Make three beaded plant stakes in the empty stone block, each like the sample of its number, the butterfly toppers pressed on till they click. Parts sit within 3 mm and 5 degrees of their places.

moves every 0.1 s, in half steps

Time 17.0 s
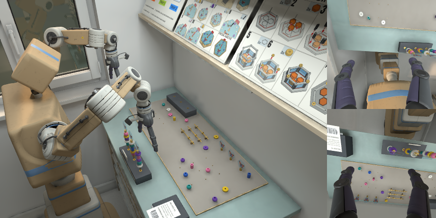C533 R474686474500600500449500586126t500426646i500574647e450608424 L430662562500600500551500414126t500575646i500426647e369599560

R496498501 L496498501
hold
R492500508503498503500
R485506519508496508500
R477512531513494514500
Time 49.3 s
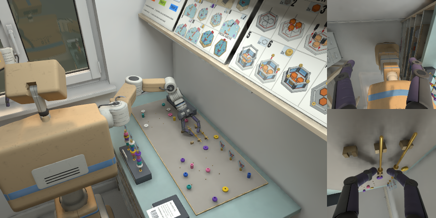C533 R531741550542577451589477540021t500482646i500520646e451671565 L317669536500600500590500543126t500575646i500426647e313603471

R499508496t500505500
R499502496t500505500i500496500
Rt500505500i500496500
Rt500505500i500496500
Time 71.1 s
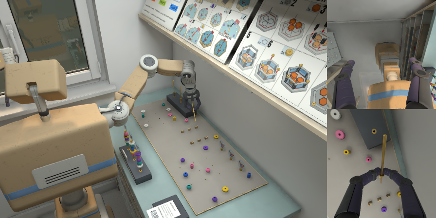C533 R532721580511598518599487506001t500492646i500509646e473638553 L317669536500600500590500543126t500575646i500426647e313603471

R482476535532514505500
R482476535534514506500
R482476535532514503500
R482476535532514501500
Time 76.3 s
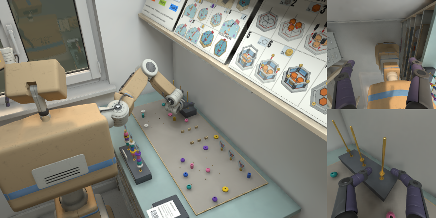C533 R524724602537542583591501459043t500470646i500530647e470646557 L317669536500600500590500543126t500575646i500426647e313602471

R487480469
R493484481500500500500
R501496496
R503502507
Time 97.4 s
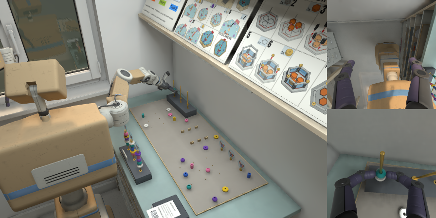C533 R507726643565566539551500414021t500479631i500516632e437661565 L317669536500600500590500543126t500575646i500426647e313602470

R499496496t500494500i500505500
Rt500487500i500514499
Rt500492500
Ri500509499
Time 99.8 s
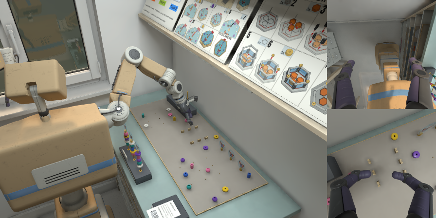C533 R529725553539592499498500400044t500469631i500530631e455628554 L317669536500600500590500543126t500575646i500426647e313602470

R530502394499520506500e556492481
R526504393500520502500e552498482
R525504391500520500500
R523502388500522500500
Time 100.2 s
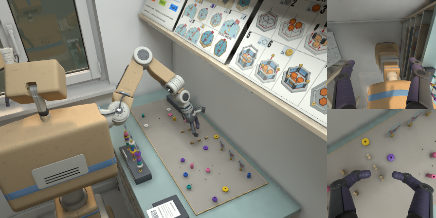C533 R535727529537593494482500402044t500469631i500530631e467626549 L317669536500600500590500543126t500575646i500426647e313602471

R523502390498522498500
R520504392499520496500
R517504389497520493500
R515502391497520491500e549514474
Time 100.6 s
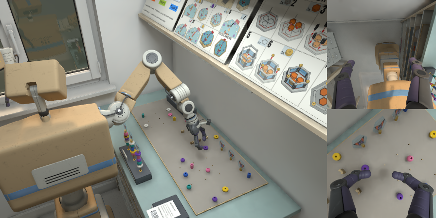C533 R539728506538592487467500406044t500469631i500530631e479629544 L317669536500600500590500543126t500575646i500426647e313602471

R511502388495520491500
R509504386494520489500
R509504390494520487500
R509504390494520487500
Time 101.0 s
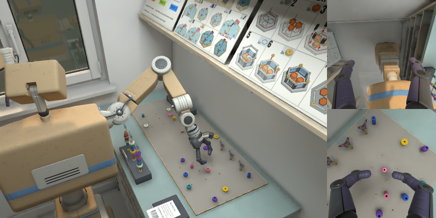C533 R542729481543588477453500412044t500469631i500530631e490635538 L317669536500600500590500543126t500575646i500426647e313603471

R507504390492520486500
R507502388490520486500
R507504388492520486500
R506506392492520488500
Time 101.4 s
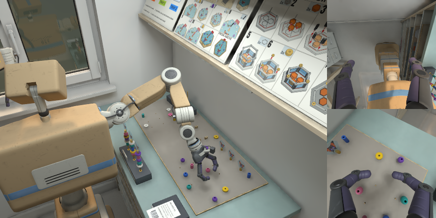C533 R543730460546582467442500418044t500469631i500530631e502646530 L317669536500600500590500543126t500575646i500426647e313603471

R506506395492520488500
R506512406491522490500
R505518422493524493500
R502524452495522495500
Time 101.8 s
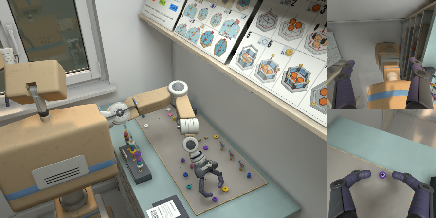C533 R545734438544577454428500431044t500469631i500530631e508659522 L317669536500600500590500543126t500575646i500426647e313603471

R500526478498520498500
R499522494500516500500
R500514498500510500500
hold
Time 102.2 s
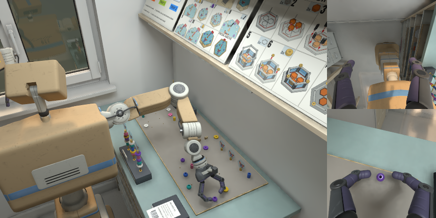C533 R545739437540577449421500438044t500469631i500530631e509661522 L317669536500600500590500543126t500575646i500426647e313603471

R498500498
hold
hold
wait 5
R500512500t500514499i500488500
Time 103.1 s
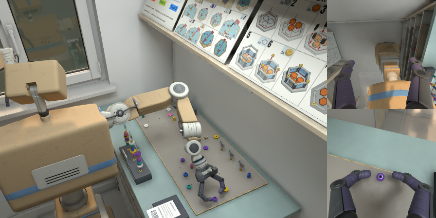C533 R545739437540577449421500438044t500469631i500530631e509661522 L317669536500600500590500543126t500575646i500426647e313603471

R500524502
R500526502i500488500
R498524500t500501498i500493497
R498518500t500497500i500497500
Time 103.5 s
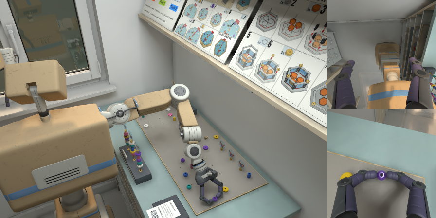C533 R545745438539577449421500438019t500482629i500517630e509663521 L317669536500600500590500543126t500575646i500426647e313603471

R498510500t500495500i500498499
R498504498t500505497i500487494
Rt500512493i500479487
Rt500510495i500484492
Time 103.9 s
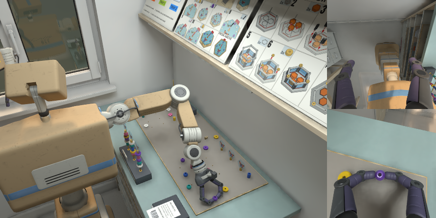C533 R545747438540577449421500438016t500480628i500513628e509664521 L317669536500600500590500543126t500575646i500426647e313603471

Rt500507498i500491497
Rt500505499i500493499
Rt500504499i500494499
R500496498t500503499i500496499
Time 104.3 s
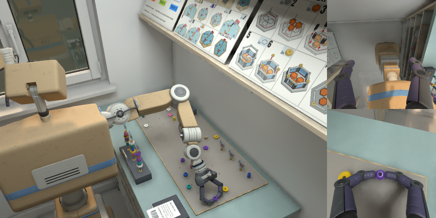C533 R545746438540577449421500438017t500480629i500514630e509663521 L317669536500600500590500543126t500575646i500426647e313603471

R500480502t500502500i500497499
R498464512502498500500t500501500i500498499
R496462538506492503500
R491466563507488507500
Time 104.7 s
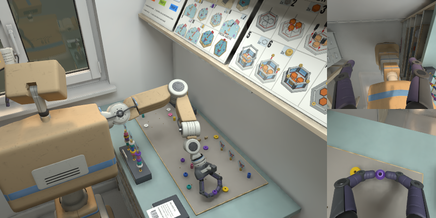C533 R544740444540578453424500435018t500479630i500515631e508658523 L317669536500600500590500543126t500575646i500426647e313603471

R490470583509484510500
R490476592510482510500
R491478600510482510500t500501499i500498499
R489478602510482512500i500499499
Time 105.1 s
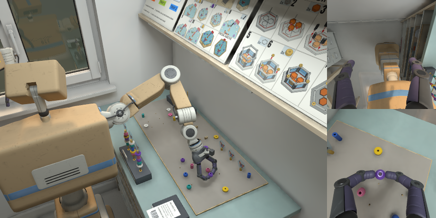C533 R542735466540584463433500426019t500479630i500515631e500644531 L317669536500600500590500543126t500575646i500426647e313603471

R488478606510480512500
R488478604510480512500t500501500
R489478602510480512500t500502500i500497499
R487478601508480512500t500503499i500495498
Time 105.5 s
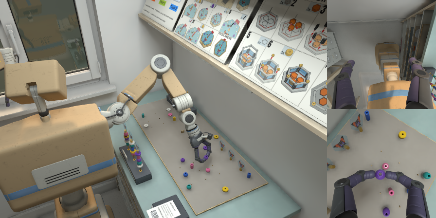C533 R540731489537589475445499416019t500479630i500515630e489632538 L317669536500600500590500543126t500575646i500426647e313603471

R486478603508482512500
R485478603507482509500t500502499i500497499
R483478603505480509500
R481478600505480509500
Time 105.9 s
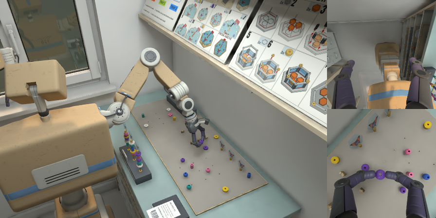C533 R536727513534593483458499409018t500480630i500515630e477626543 L317669536500600500590500543126t500575646i500426647e313603471

R479478602505480507500e451478512
R479476600503480505500
R477476598503480505500t500501499
R475478601502480502500i500498499
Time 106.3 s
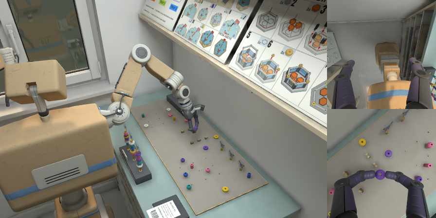C533 R532723536532594490472499404018t500479630i500514630e465622547 L317669536500600500590500543126t500575646i500426647e313603471

R471478601502482500500
R469476600502480500500e458496511
R469476598500480498500e460498509
R467478596501480496500
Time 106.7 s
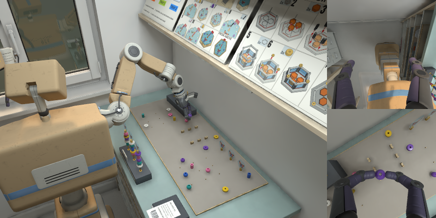C533 R525718558535594495487499401019t500479630i500515630e455621550 L317669536500600500590500543126t500575646i500426647e313602471

R463478597501480494500
R462478595501480494500
R459476597501480492500
R460476595502480490500
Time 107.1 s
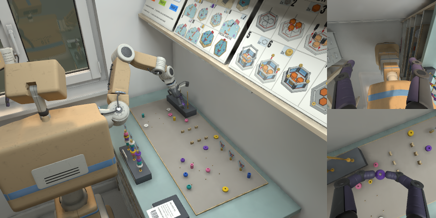C533 R518715577539592499500499400019t500479630i500515630e445623553 L317669536500600500590500543126t500575646i500426647e313602470

R456476594502480486500e460516511
R454476594502480486500i500497499
R454476592502480486500
R456478594505480485500
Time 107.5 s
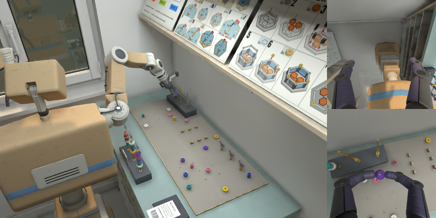C533 R507709602549587508517499401019t500479630i500514630e436627555 L317669536500600500590500543126t500575646i500426647e313602470

R456476594505480485500
R454476590504480487500
R456478590506480487500t500501500i500498499
R463480589506480487500
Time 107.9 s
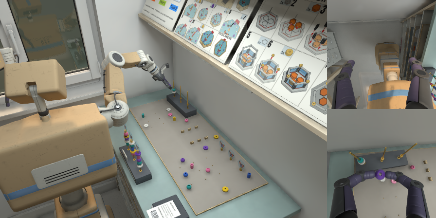C533 R498705623556581518531500405019t500479630i500514631e431634558 L317669536500600500590500543126t500575646i500426647e313602470

R474480581506478489500
R486482573506476491500
R503488553503476494500
R519492534502478498500
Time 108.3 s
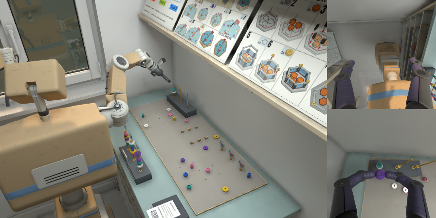C533 R496703637557577528545499410019t500479630i500514631e435640561 L317669536500600500590500543126t500575646i500426647e313602470

R521494518502484498500
R515494507502490498500
R506496499
hold
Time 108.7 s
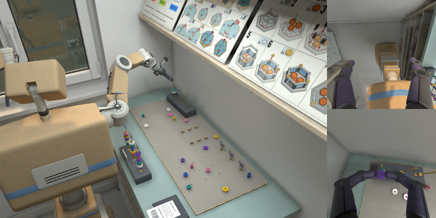C533 R500702640555577533552500414019t500479630i500514631e438641562 L317669536500600500590500543126t500575646i500426647e313602470

hold
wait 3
R499494496
hold
R497494493
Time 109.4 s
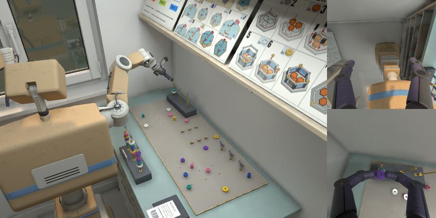C533 R500702640555577533552500414019t500479630i500514631e438641562 L317669536500600500590500543126t500575646i500426647e313602470

hold
hold
hold
R516498503
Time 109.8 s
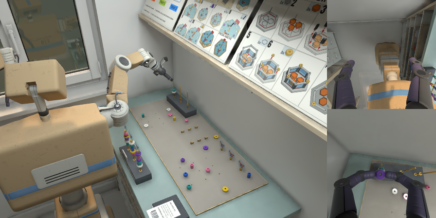C533 R500702640555577533552500414019t500479630i500514631e438641561 L317669536500600500590500543126t500575646i500426647e313602470

R531500509
R531506509
R523510506
R510512502
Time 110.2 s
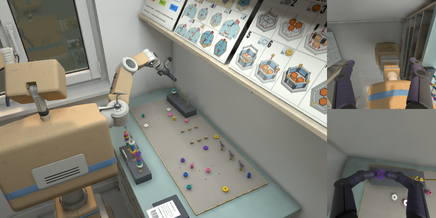C533 R506704643555577533552500414019t500479630i500514631e446645563 L317669536500600500590500543126t500575646i500426647e313602470

R503516496
R499532496
R499548496
R501552496
